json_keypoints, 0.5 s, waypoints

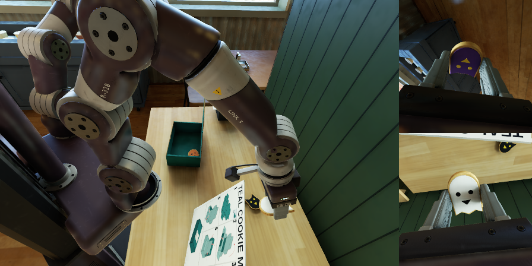R 248 -491 1105, 15 -25 -96, 72 69 -7, 50. L 540 474 1123, 28 49 -83, -90 -18 -40, 52. Base. Camera -47 -473 1545, 57 44 -69, 64 -77 3
{"right": {"points": [230.4, -461.1, 1219.7, 223.4, -515.1, 1107.3, 273.4, -466.8, 1102.5]}, "left": {"points": [506.9, 415.2, 1222.8, 507.5, 467.2, 1108.8, 572.4, 480.2, 1138.0]}, "base": [0.0, 0.0, 0.000]}

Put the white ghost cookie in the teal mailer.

{"right": {"points": [244.3, -295.8, 1198.1, 239.7, -329.5, 1078.1, 290.0, -283.9, 1082.6]}, "left": {"points": [506.8, 415.2, 1222.7, 508.4, 467.3, 1109.1, 571.5, 479.9, 1137.5]}, "base": [0.0, -0.1, 0.000]}
